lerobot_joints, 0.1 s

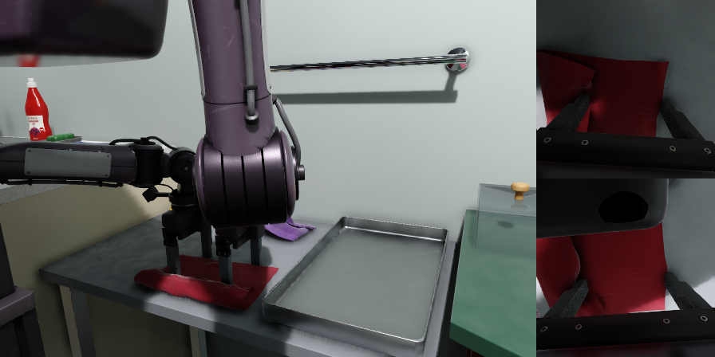R joints -4 5 -28 88 -25 -82 -39, 358 -53 734, -1 1 -100, 100 2 -1, 107. L joints -7 5 -26 91 -19 -83 -44, 353 66 734, -2 -1 -100, 100 2 -2, 100. Torso joints 811. Base. Camera -257 -432 1104, 86 44 -25, 44 -90 -4
{"right_j1.pos": -4.1, "right_j2.pos": 5.3, "right_j3.pos": -27.8, "right_j4.pos": 88.4, "right_j5.pos": -24.7, "right_j6.pos": -82.0, "right_j7.pos": -38.6, "right_grip.pos": 98, "left_j1.pos": -6.8, "left_j2.pos": 5.1, "left_j3.pos": -26.0, "left_j4.pos": 90.6, "left_j5.pos": -18.8, "left_j6.pos": -82.8, "left_j7.pos": -43.9, "left_grip.pos": 91, "t1.pos": 810.8, "forward.pos": 0.0, "left.pos": 0.0, "turn_left.pos": 0.0}

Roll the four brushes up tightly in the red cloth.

{"right_j1.pos": -4.3, "right_j2.pos": 5.6, "right_j3.pos": -28.3, "right_j4.pos": 88.4, "right_j5.pos": -24.5, "right_j6.pos": -81.6, "right_j7.pos": -38.4, "right_grip.pos": 88, "left_j1.pos": -7.0, "left_j2.pos": 5.9, "left_j3.pos": -27.0, "left_j4.pos": 90.7, "left_j5.pos": -18.3, "left_j6.pos": -81.9, "left_j7.pos": -43.3, "left_grip.pos": 88, "t1.pos": 810.3, "forward.pos": -0.2, "left.pos": -0.1, "turn_left.pos": 0.0}
